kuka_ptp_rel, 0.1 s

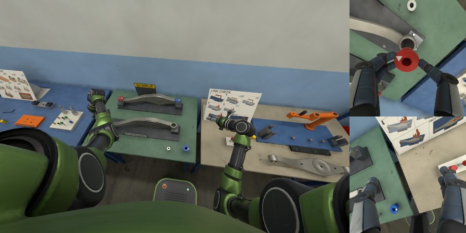R joints 13 -4 121 46 -83 94, 539 -234 261, 50 -2 -87, -30 -94 -15, 126, tips 0 -75 146, 12 74 147, -12 74 147. L joints 36 38 52 -39 -86 -96, 538 637 173, 0 -1 -100, -48 88 -1, 43, tips 0 30 144, 12 -31 146, -12 -31 146. Torso joints 813. Base. Camera 104 11 956, 54 7 -84, 13 -99 0

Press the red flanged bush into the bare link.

R: PTP_REL {A1 -1.26, A2 0.30, A3 1.12, A4 -0.69, A5 -2.87, A6 0.38}
R: GRIP(119.8)
R: SET_thumb({thumb_x 0.0, thumb_y 6.0, thumb_z 0.0})
R: SET_index({index_x 0.0, index_y -6.0, index_z 0.0})
R: SET_middle({middle_x 0.0, middle_y -6.0, middle_z 0.0})
L: PTP_REL {A1 0.11, A2 -1.32, A3 2.09, A4 0.18, A5 -0.24, A6 -0.67}
L: GRIP(29.0)
